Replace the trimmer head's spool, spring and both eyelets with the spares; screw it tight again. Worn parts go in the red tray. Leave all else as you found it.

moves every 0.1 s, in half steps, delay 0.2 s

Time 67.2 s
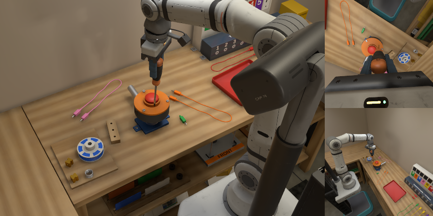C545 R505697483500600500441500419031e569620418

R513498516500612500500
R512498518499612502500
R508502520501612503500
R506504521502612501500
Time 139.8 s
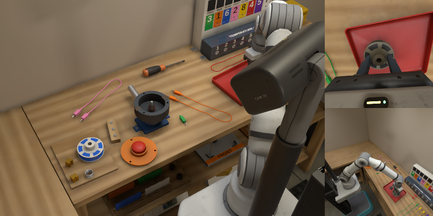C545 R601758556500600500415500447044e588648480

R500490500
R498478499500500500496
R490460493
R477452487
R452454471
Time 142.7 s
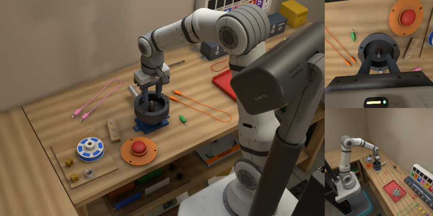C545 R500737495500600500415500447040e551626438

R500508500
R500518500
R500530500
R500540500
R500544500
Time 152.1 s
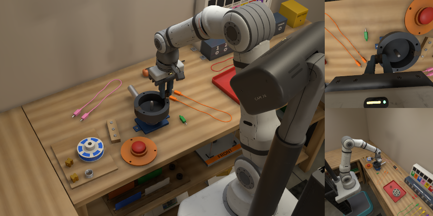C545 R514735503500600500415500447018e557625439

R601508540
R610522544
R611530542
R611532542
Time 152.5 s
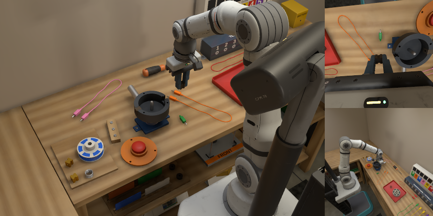C545 R531735510499600500415499447018e564625440

R610534544
R612534545
R613534543
R611534542
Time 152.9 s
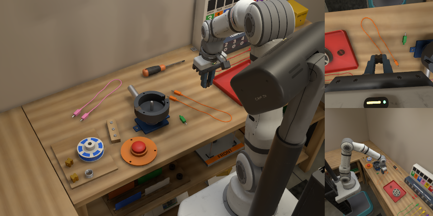C545 R554741519499600500415499447018e570627448

R608534543
R602538541
R591540536
R563548525
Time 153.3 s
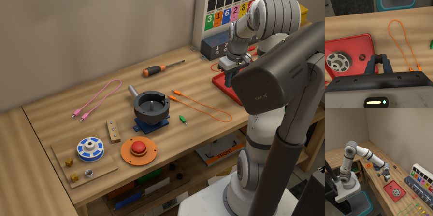C545 R577748528499600500415499447018e578631458

R536554514
R513552506
R503544502
R500530500
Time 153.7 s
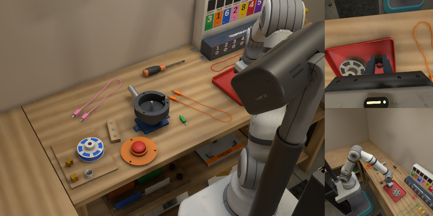C545 R589759533500600500415499447018e582637467

R500516500500500500512
hold
hold
hold
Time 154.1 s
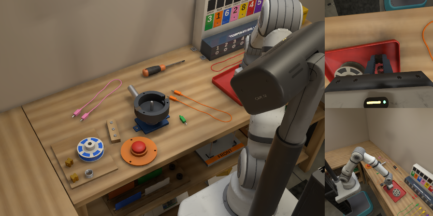C545 R589765533500600500415500447020e582639470

hold
hold
R500488500
R498474499
R492456494
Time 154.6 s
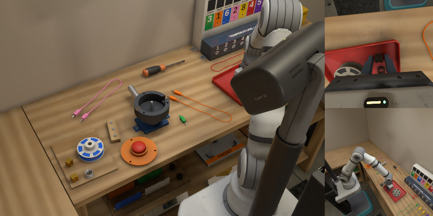C545 R589764533500600500415500447030e582638469

R476444489
R448444477
R419454463
R398462454
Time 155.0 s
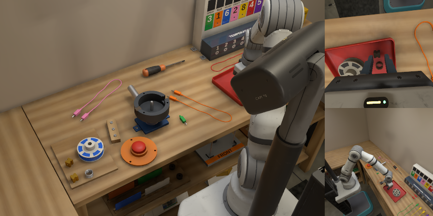C545 R586754532500600500415500447030e579633461

R389466450
R384468450
R383468449
R383468449
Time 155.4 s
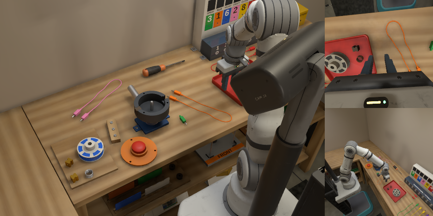C545 R564746522500600500415500447030e571628450

R384468447
R384468447
R383470449
R382478450
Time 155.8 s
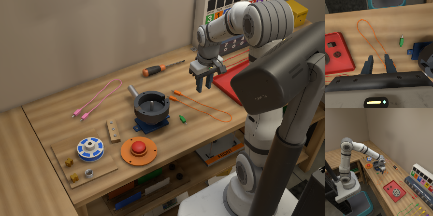C545 R540740511501600500415501447030e564625440

R380488449
R381496448
R381500448
R386504448
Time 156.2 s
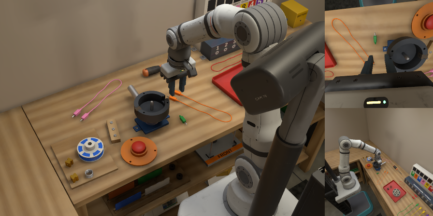C545 R515736500501600500415501447030e557625437

R396508455
R423512468
R453516481
R478510493
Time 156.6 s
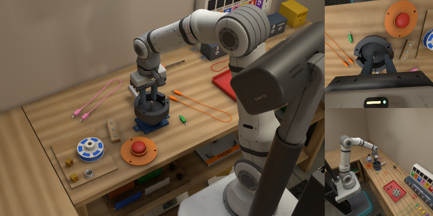C545 R492737489501600500415501447030e548627437

R492504497
hold
hold
R502508501
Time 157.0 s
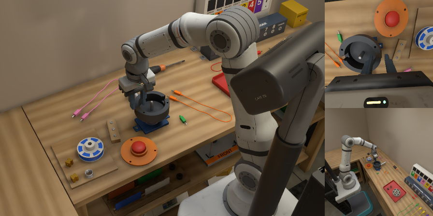C545 R488738488500600500415500447030e546628437

R503516499
R503526499
R500532500
R500528500
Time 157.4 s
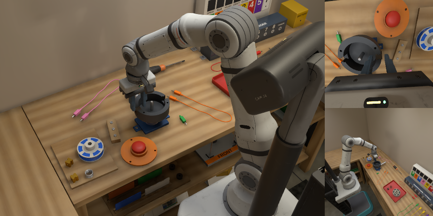C545 R488742488500600500415500447030e545628438

R500518500
hold
hold
R500500500500500500470
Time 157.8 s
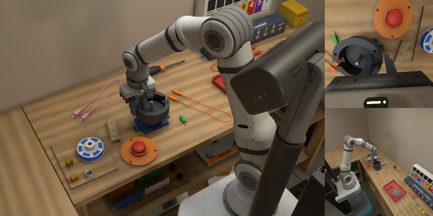C545 R488746488500600500415500447030e543630440

hold
hold
hold
hold
hold
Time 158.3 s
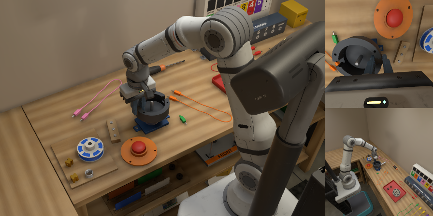C545 R488746488500600500415500447018e543630440

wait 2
R500488500
R502472501
R505452503
R513440509
R539448528
